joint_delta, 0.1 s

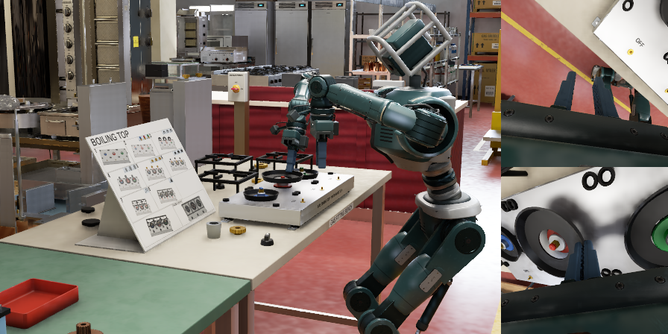R joints 108 32 -106 113 -85 59 108, 427 -24 921, 17 31 -93, -42 -83 -36, 2. L joints 112 74 -91 110 -77 107 38, 385 362 1012, 0 0 -100, 0 -100 0, 27. Torso joints 314. Base. Camera 687 2290 1362, -6 -98 -18, -100 6 0

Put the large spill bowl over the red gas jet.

R487502494503485487501498 L500501500500500500499501 B500500500
